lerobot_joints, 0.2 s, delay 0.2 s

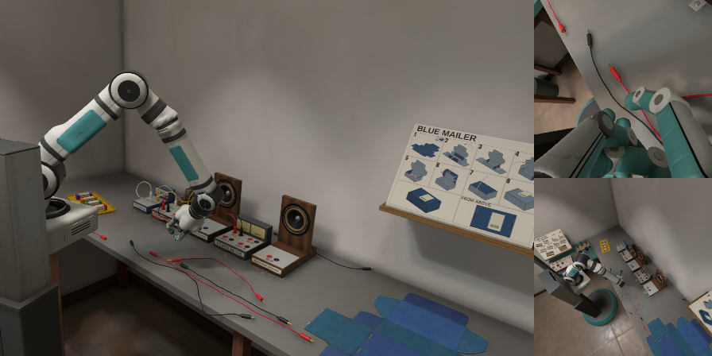R joints 56 37 112 39 64 31, 398 -247 136, 26 62 -74, -32 -67 -67, 27, tips 0 24 109, 15 -5 146, -16 -18 82, -10 13 147, -16 -5 147. Torso joints 704. Base. Camera -771 -934 787, 91 29 -30, 33 -94 9
{"j1.pos": 55.9, "j2.pos": 37.1, "j3.pos": 111.8, "j4.pos": 38.8, "j5.pos": 63.7, "j6.pos": 30.8, "grip.pos": 17, "thumb_x.pos": 0.0, "thumb_y.pos": 23.6, "thumb_z.pos": 109.2, "index_x.pos": 15.5, "index_y.pos": -5.0, "index_z.pos": 146.4, "middle_x.pos": -15.6, "middle_y.pos": -18.4, "middle_z.pos": 81.6, "ring_x.pos": -9.6, "ring_y.pos": 13.3, "ring_z.pos": 146.7, "little_x.pos": -15.7, "little_y.pos": -5.2, "little_z.pos": 146.8, "t1.pos": 703.9, "forward.pos": 0.0, "left.pos": 0.0, "turn_left.pos": 0.0}

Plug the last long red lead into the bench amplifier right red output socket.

{"j1.pos": 58.3, "j2.pos": 41.9, "j3.pos": 113.1, "j4.pos": 42.0, "j5.pos": 65.7, "j6.pos": 40.3, "grip.pos": 18, "thumb_x.pos": 0.0, "thumb_y.pos": 28.3, "thumb_z.pos": 99.9, "index_x.pos": 15.0, "index_y.pos": -4.6, "index_z.pos": 146.6, "middle_x.pos": -12.2, "middle_y.pos": -16.5, "middle_z.pos": 92.8, "ring_x.pos": -9.5, "ring_y.pos": 13.5, "ring_z.pos": 146.9, "little_x.pos": -15.4, "little_y.pos": -5.0, "little_z.pos": 146.6, "t1.pos": 703.9, "forward.pos": 0.0, "left.pos": 0.0, "turn_left.pos": 0.0}
